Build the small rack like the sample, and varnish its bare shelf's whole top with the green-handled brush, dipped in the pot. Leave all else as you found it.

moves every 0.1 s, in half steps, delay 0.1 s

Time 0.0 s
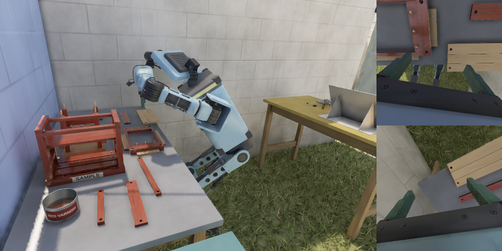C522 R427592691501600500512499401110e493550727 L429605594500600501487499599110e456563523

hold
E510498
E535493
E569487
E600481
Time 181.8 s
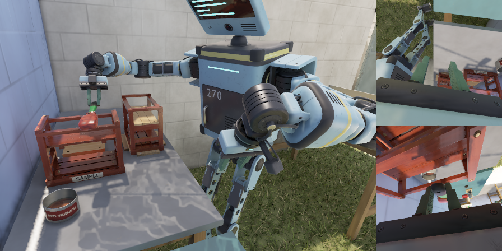C522 R401572478516578440597500525026e434547575 L529577374488587547403500475042e607544372

hold
hold
hold
hold
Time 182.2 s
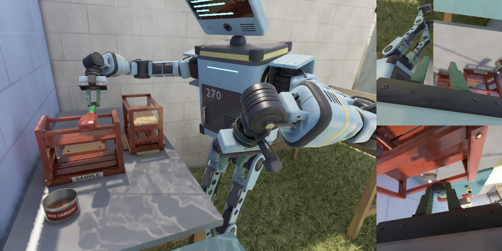C522 R400572479516578440597500525026e434547574 L528577374488587547403500475042e607544372

hold
hold
R501498483509488505500
R503498463521476512500
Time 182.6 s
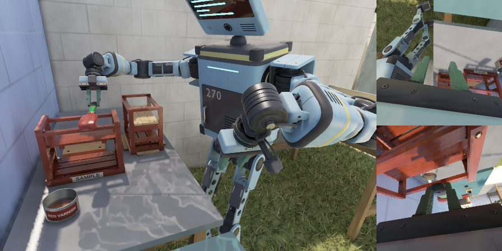C522 R400572478516579440597500526026e434547574 L528577375488588547403500475042e607544372

R503496440530464520500
R503496432535456524500
R502494426539452525500
R501492425539452528500
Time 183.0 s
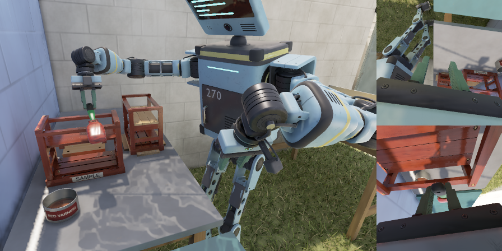C522 R400572466516593466584505553026e430542553 L528577374488588547403500475042e607544372

R499494423537450531500
R496498424534450534500
R495502422530452539500
R493506421525450542500
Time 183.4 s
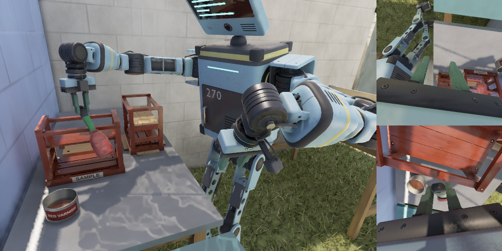C522 R400570449500600496558503581026e435533521 L529577374488588547403500475042e607544372

R492510420521450544500
R490510416517450545500
R488510412511450549500
R488510409507450550500
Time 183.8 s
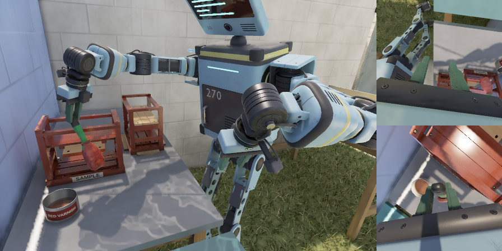C522 R398572432466594505524503597026e447530501 L529577374488588547403500475042e607544372

R489510407503450549500e523510473
R492508407498450548500e514510483
R494506411495450546500e509516489
R497504416494454542500e511520491
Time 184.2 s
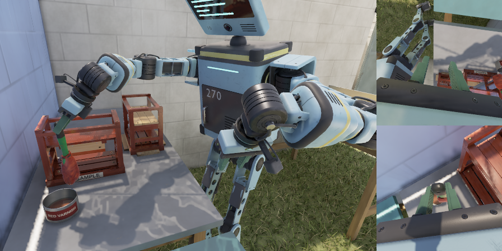C522 R396573412435575489486503599026e453532493 L529577374488587547403500475042e607544372

R497506435494464532500e508518491
R498508456498476521500e504514493
R498506477498488512500
R501500493
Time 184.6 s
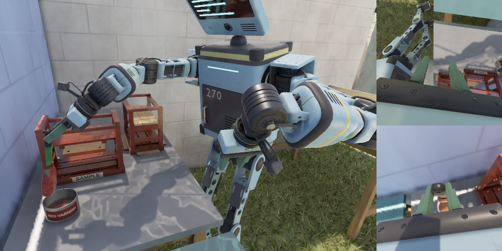C522 R396574400426561472464500593026e455535491 L529577374488587547403500475042e607544372

hold
hold
hold
hold
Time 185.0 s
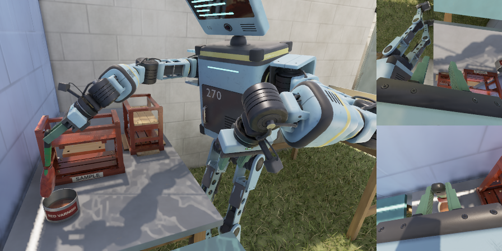C522 R396574400425559470463500593026e455535491 L529577374488588547403500475042e607544372

R518512510502498501500
R534526518
R533544517
R521556512
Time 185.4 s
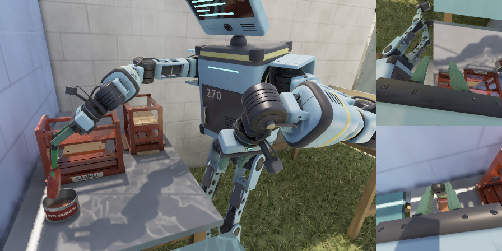C522 R400578402425559470462500593026e452535494 L529577374488587547403500475042e607544372

R512566505
R504568501
R500560500
R499546502
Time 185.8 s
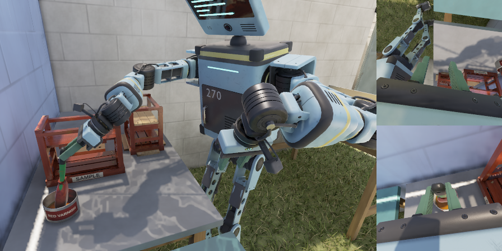C522 R402592403425559470462500593026e451542495 L529577374488587547403500475042e607544372

R502524501
R502516501
hold
hold
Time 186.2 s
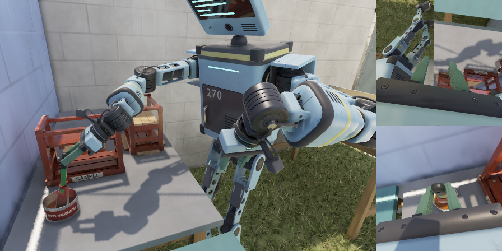C522 R403595403424558469462499593026e453545494 L529577375488587547403500475042e607544372

R496488502
R496458502
R493416499e491448508
R499396504e491436511
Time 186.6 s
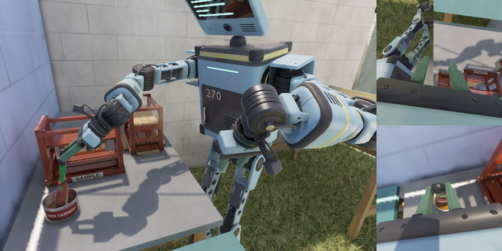C522 R402589403425559470462500593026e451543495 L528577374488587547403500475042e607544372

R498396524
R493406546
R488410561
R490412568
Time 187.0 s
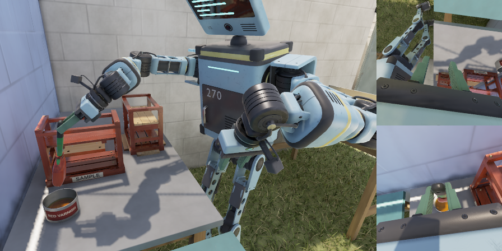C522 R401568410425559470462499593026e446530502 L529577374488587547403500475042e607544372

R490412570
R490414570e475448570
R489412569e482450568
R490416570e486456569
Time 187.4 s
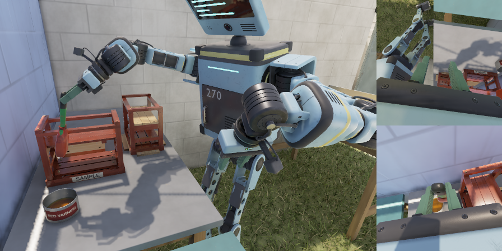C522 R399549425425559470462499593026e439519517 L529577374488587547403500475042e607544372

R489424578499502502500
R487444586
R487464596
R487482605
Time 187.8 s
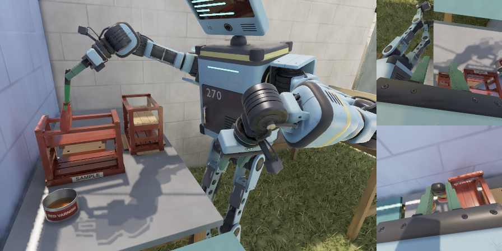C522 R397534443425559470463500593026e436511533 L529577374488587547403500475042e607544372

R488494610
R486494609e498508608
R488492605e506508602
R490494596e509514591
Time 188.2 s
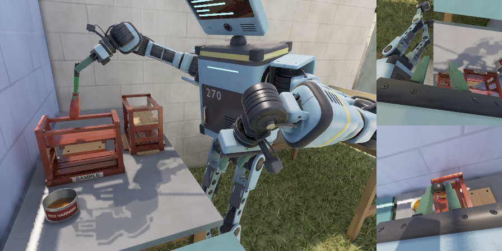C522 R394533466425559470463500593026e434512556 L528577374488587547403500475042e607544372

R491494573e510512569
R493500549
R496498523
hold
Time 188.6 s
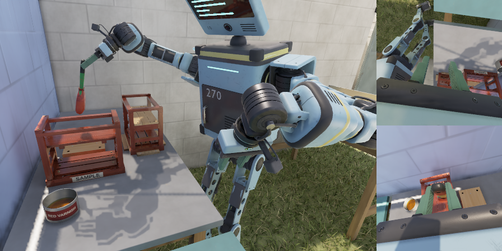C522 R393532481425559470463500593026e436515572 L528577375488587547403500475042e607544372

hold
hold
R500500500
hold
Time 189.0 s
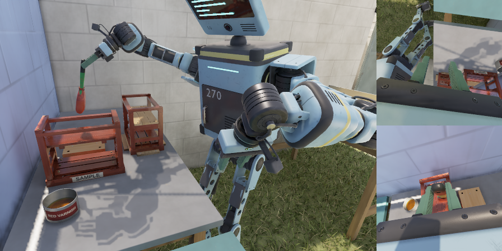C522 R392532481425559470463500593026e436515573 L529577374488587547403500475042e607544372

B498498502
B496495504
B493492507
B490488510
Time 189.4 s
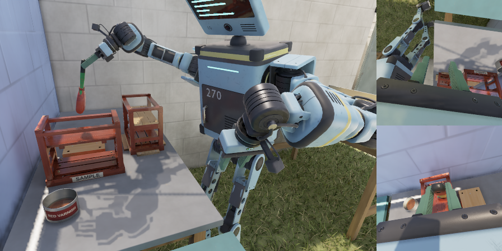C522 R393532481425559470462500593026e436515573 L530577376488587547403500475042e608544373

B486485513
B484482515
B482480518
B479477520
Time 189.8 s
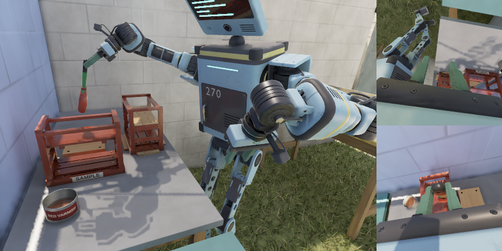C522 R394532484427559467458500591026e433515577 L535577384486587546404500471042e613544384

B477474523
B475471525
B473469526
B471467528
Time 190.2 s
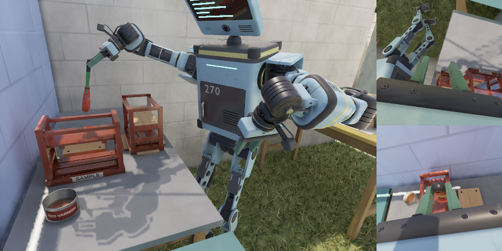C522 R396532488429559462452500588026e429515583 L544577399483587545407500464042e621544403

B470466530
B469464531
B467462532
B467461533
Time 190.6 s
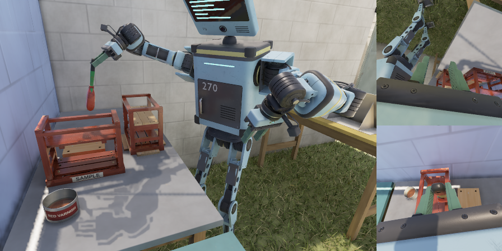C522 R398532493433559455444500583026e422515592 L554577418478587544410500456042e630544429

B466460534
B465460535
B465460535
B465460534
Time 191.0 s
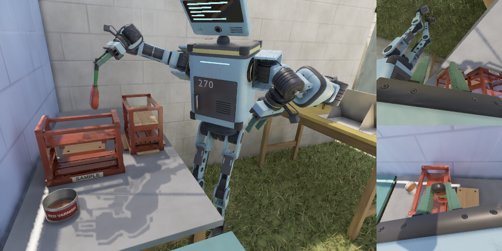C522 R400532500438559448436500577026e413515600 L562577442474587541416500446042e637544460

B466460534
B467461534
B467461533
B467463531
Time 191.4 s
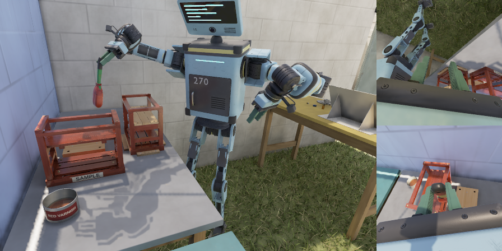C522 R401532507444559442428500570026e404515608 L568577466470587538422500438042e641544492

B469464530
B470465530
B472468528
B474470526
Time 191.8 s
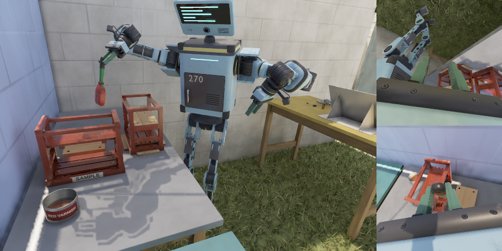C522 R401532514449559437422500563026e395515614 L571577488467587535428500431042e641544521

B476473524
B478475522
B480477520
B482480517
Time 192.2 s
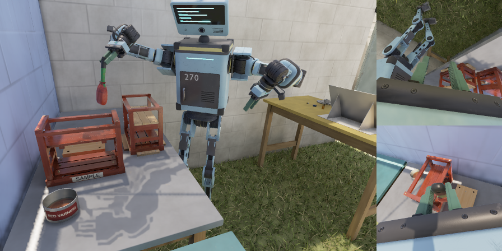C522 R401532518454559434418500557026e387515618 L573577504464587533433500426042e640544543

B485483514
B488486512
B490490510
B493493506
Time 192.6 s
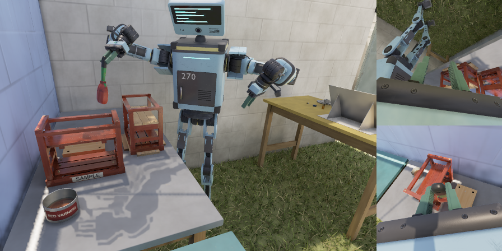C522 R400532521457559432415500553026e382515621 L573577514463588531436500423042e638544557

B497496503
hold
hold
hold
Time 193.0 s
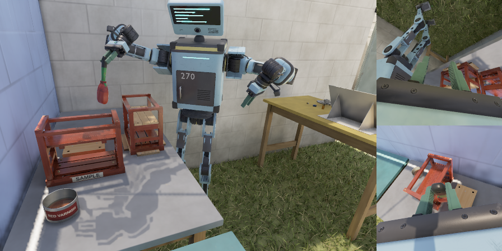C522 R400532521457559432415500553026e381515621 L573577516463588531437500423042e638544561

hold
hold
hold
hold
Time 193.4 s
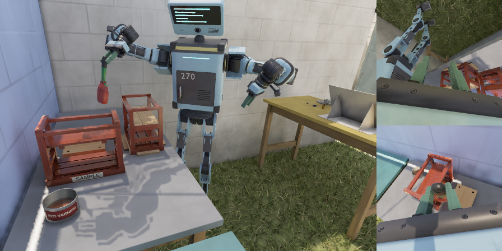C522 R400532521457559432415500553026e381515621 L573577516463587531437500423042e638544561

R523500501507486496500
R546498503517472494500
R568496508524460490500
R582500509530450489500
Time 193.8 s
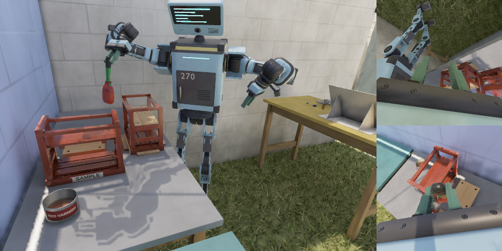C522 R407532522469566432409498541026e381514621 L573577516463587531437500423042e638544561

R589502510532444488500
R592506513535444492500
R590510515536444496500
R588512516534444498500e530482454
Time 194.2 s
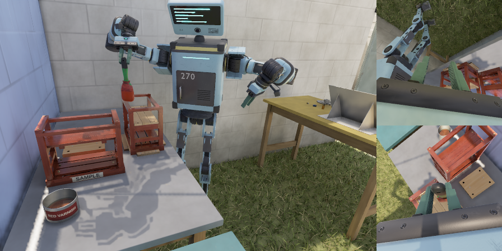C522 R423532524497582443400500506026e384512616 L573577516463588531437500423042e638544561

R580520516533448500500
R569530514529456501500
R543548508519472502500
R517562504508486500500
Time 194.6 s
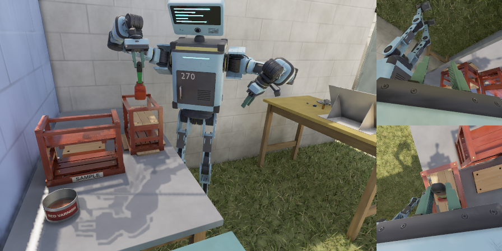C522 R442538528515594469406504466026e390510606 L573577516463587531437500423042e638544561

R505568503e490524500
R500566502
R500554500
R500540500
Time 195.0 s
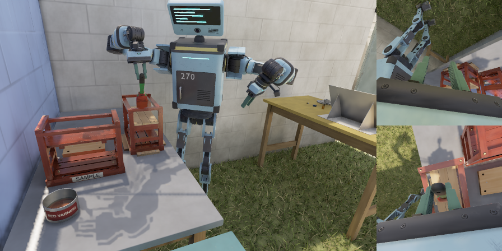C522 R443552528516594472407505463026e389515604 L573577516463587531436500423042e638544561

R500524500500500502500
hold
hold
hold
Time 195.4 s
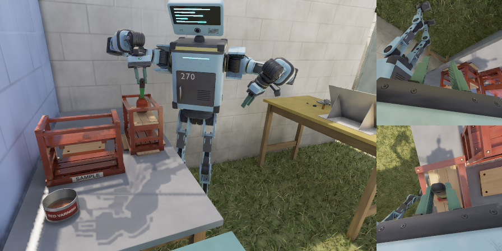C522 R443557528516595472407504463026e388518604 L573577516463587531437500423042e638544561

R500502500
R501506496502500500500
R501508494504500501500
R502508493
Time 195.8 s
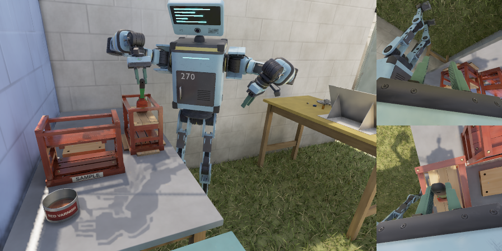C522 R443557528516595472407505463026e388518604 L573577516463587531437500423042e638544561

R503508495502500501500
R501508498
R500498500
hold
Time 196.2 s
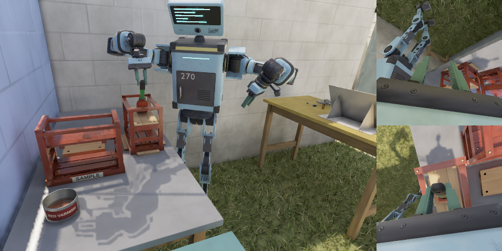C522 R444558527515595474407504463026e390518602 L573577516463587531437500423042e638544561

hold
hold
hold
hold
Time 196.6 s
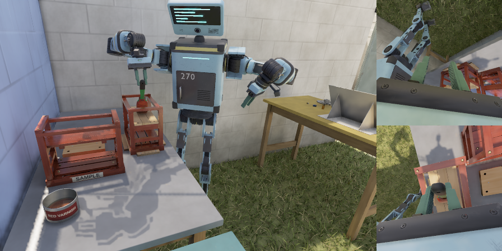C522 R444558527515595474407504463026e390518602 L573577516463587531436500423042e638544561

R467500500501500494500
R438500500501500487500
R444502505
R473500508497500503500
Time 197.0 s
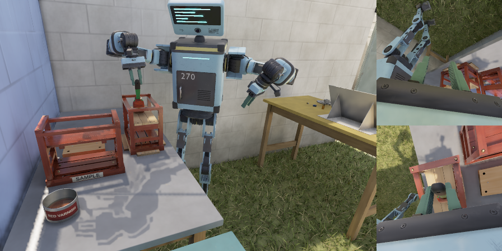C522 R436558527520594474408510463026e387520606 L573577516463587531437500423042e638544561

R515500521492500516500
R546500536487500524500
R559500548489500521500e505476503
R555502549491500514500e506476501
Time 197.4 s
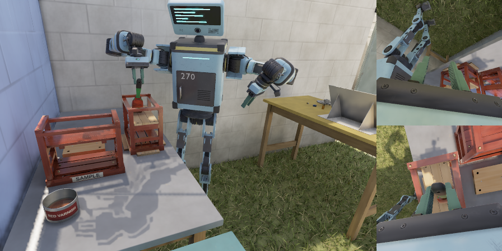C522 R440558533509594468407496462026e385519608 L573577516463587531437500423042e638544561

R537502536497500505500
R513502521503500495500
R476502504506500482500
R443502493506500474500
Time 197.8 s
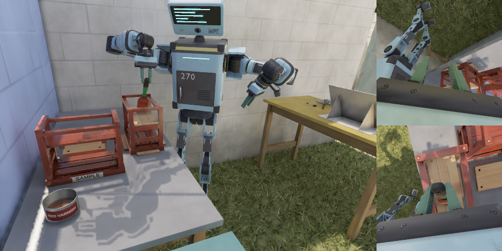C522 R446558539507594467408493462026e386516609 L573577516463587531436500423042e638544561

R424502491506500474500
R425502495504500483500
R449500500499500494500
R479500505495500505500
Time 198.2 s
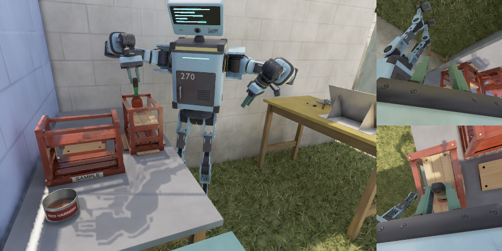C522 R433558538522593471408510463026e380523618 L573577516463588531437500423042e638544561

R516502517492500516500
R544500531487500524500e504480499
R558502544489500523500e505476497
R559502548491500514500e507482494
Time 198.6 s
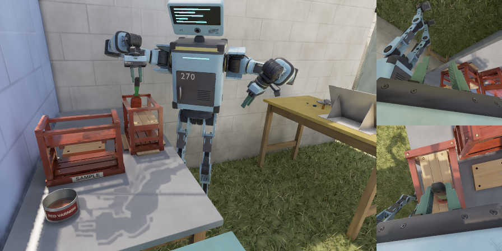C522 R436558543511593464407496462026e379521620 L573577516463587531437500423042e638544561

R539500536
R513502521501500494500
R475504506506500482500
R444504497508500473500
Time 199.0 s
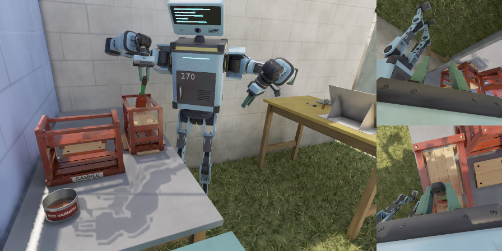C522 R442558550509592462408493462026e380519620 L573577516463587531437500423042e638544561

R424504493507502476500
R423502496504500483500
R444500499499500494500
R475500506495500505500
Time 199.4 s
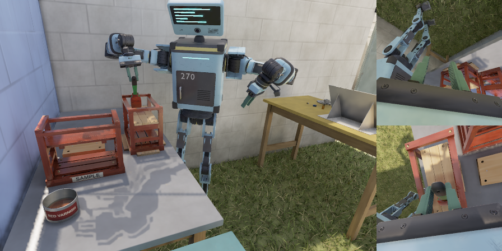C522 R427558549524591467408511463026e375525631 L573577516463587531437500423042e638544561

R515502519492500516500
R545500532487500524500
R558502544489500521500e503482497
R556502546491500514500
